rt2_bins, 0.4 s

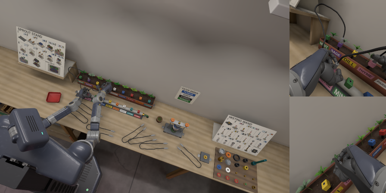R 756 -33 133, 70 57 -42, 64 -76 3, 0, tips 19 38 103, 20 52 106, 7 45 63, -10 43 56, -22 41 51. L 648 72 66, 67 -53 -52, -65 -76 -7, 11, tips 17 -28 106, 17 -66 108, 7 -43 75, -10 -40 66, -22 -39 60. Base. Camera -73 -466 1471, 53 3 -85, 30 -94 15

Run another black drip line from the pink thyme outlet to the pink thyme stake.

0 128 128 128 128 128 128 254 128 128 128 128 128 128 128 128 128 128 128 128 128 128 128 126 129 142 125 134 130 224 128 128 128 128 128 128 127 127 128 128 128 128 128 128 128 128 128 128
